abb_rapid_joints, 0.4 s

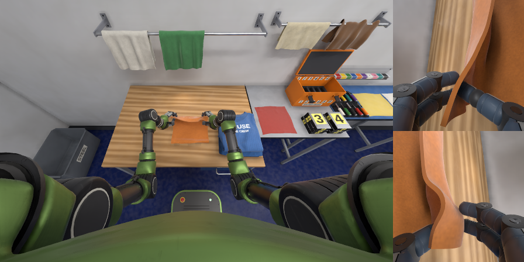R joints -8 9 95 19 -89 -10, 636 -55 943, 73 46 -50, 57 -1 82, 0, tips 0 -4 140, 12 9 144, -12 8 144. L joints 4 8 96 22 -94 -22, 636 150 943, 72 -47 -50, -57 0 -82, 0, tips 0 5 140, 12 -7 144, -12 -6 143. Torso joints 693. Base. Head 0 60. Camera 100 0 1682, 50 0 -87, 0 -100 0
T_ROB_R: MoveAbsJ [-8.1,8.7,95.1,19.1,-88.9,-10.3], vmax, fine, tool0;
T_ROB_R: g_MoveTo 0.0;
T_ROB_R: Set_thumb [0.0,-4.4,139.9];
T_ROB_R: Set_index [11.5,9.3,144.4];
T_ROB_R: Set_middle [-11.5,8.2,144.1];
T_ROB_L: MoveAbsJ [4.5,8.3,95.5,21.9,-93.6,-22.3], vmax, fine, tool0;
T_ROB_L: g_MoveTo 0.0;
T_ROB_L: Set_thumb [0.0,4.6,139.9];
T_ROB_L: Set_index [11.5,-7.5,143.6];
T_ROB_L: Set_middle [-11.5,-5.7,143.3];
Set_torso [692.8];
Set_base [0.0,0.0,0.0];
Set_head [-0.1,60.1];

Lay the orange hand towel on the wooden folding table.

T_ROB_R: MoveAbsJ [-8.0,4.5,96.9,19.7,-90.6,-9.7], vmax, fine, tool0;
T_ROB_R: Set_thumb [0.0,15.9,127.4];
T_ROB_R: Set_index [11.5,-11.9,133.4];
T_ROB_R: Set_middle [-11.5,-11.8,134.0];
T_ROB_L: MoveAbsJ [4.6,4.3,97.3,21.7,-95.2,-21.8], vmax, fine, tool0;
T_ROB_L: Set_thumb [0.0,-15.9,127.2];
T_ROB_L: Set_index [11.5,12.4,133.6];
T_ROB_L: Set_middle [-11.5,10.8,134.5];
